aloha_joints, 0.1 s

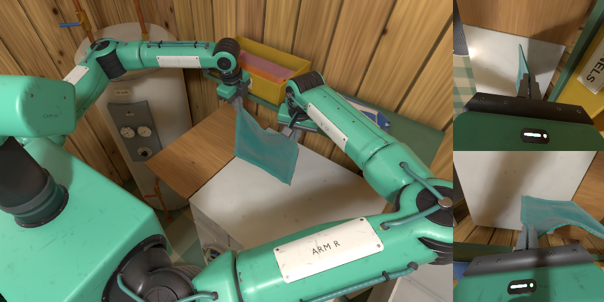R joints 113 45 -107 101 -82 78 -138, 626 -225 321, 18 4 -98, -22 97 0, 3. L joints 100 17 -89 84 92 -86 -29, 652 -6 327, 17 -9 -98, 98 -11 18, 3. Torso joints 727. Base. Camera 52 -377 899, 54 39 -75, 56 -83 -3
[1.738, 0.298, -1.556, 1.473, 1.600, -1.497, -0.508, 0.03, 1.971, 0.780, -1.872, 1.766, -1.429, 1.366, -2.415, 0.02, 0.727, 0.000, 0.000, 0.000]

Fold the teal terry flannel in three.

[1.739, 0.298, -1.556, 1.474, 1.599, -1.496, -0.507, 0.04, 1.971, 0.780, -1.872, 1.766, -1.429, 1.366, -2.417, 0.00, 0.727, 0.000, 0.000, 0.000]
